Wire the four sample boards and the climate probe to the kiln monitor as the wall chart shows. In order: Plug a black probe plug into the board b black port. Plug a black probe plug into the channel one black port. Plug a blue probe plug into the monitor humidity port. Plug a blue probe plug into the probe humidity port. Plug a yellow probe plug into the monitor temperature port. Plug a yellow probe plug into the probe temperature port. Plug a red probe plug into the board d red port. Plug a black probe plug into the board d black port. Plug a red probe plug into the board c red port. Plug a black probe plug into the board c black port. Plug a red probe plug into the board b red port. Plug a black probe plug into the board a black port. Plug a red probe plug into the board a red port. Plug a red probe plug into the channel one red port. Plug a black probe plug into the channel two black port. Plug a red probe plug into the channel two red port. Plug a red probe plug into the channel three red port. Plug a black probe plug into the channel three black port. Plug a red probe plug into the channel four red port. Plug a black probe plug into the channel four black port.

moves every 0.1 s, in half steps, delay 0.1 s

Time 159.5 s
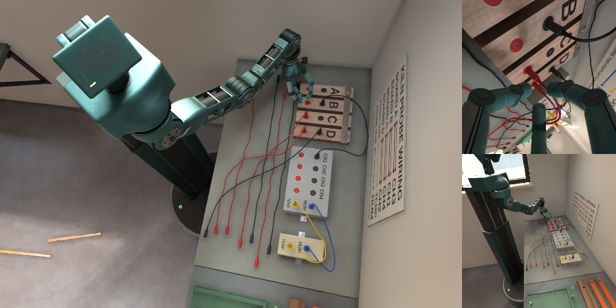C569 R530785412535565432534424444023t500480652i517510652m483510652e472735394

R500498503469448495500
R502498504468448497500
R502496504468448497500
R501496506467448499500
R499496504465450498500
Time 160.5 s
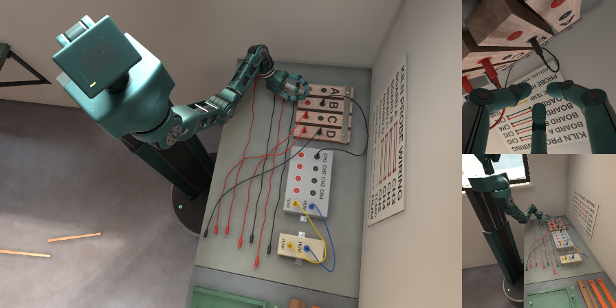C569 R533782416590528467541418541023t500480652i517510652m483510652e452753388

R498502506460456499500
R497502508458456500500
R496502509457456499500
R496504509457458499500
R496506509455458498500
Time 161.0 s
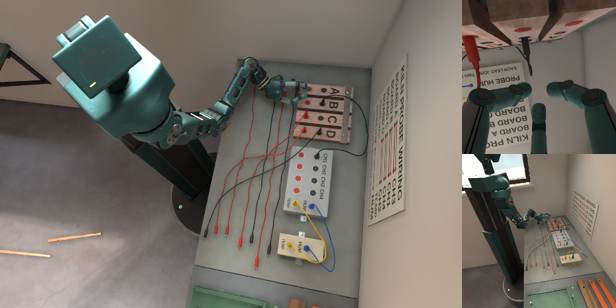C569 R532782419598521497514443581023t500480652i517510652m483510652e445760379

R496506509455460498500
R493508510453462497500
R490508510452462496500
R488510511452462496500
R488510511452462496500
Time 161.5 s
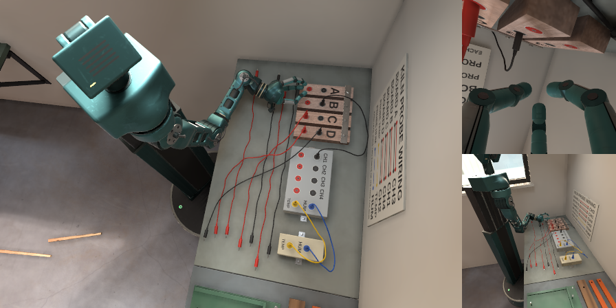C569 R530784422594523524480483596023t500480652i517510652m483510652e439766370

R488510511452464496500
R486512510451466493500
R485514511450466492500
R483514510451466490500
R483514510452466491500
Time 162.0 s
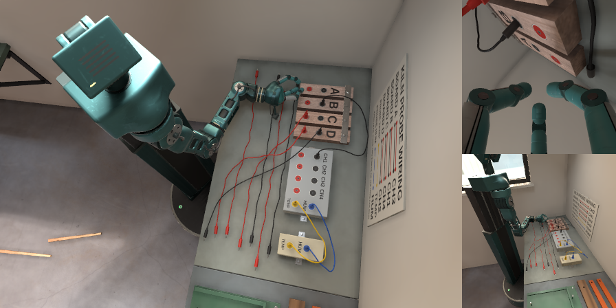C569 R526788426585534541449528582023t500480652i517510652m483510652e434769362

R482516512451466490500
R484516513452466488500
R484518513452466488500
R484518513452466486500
R485518511453466484500
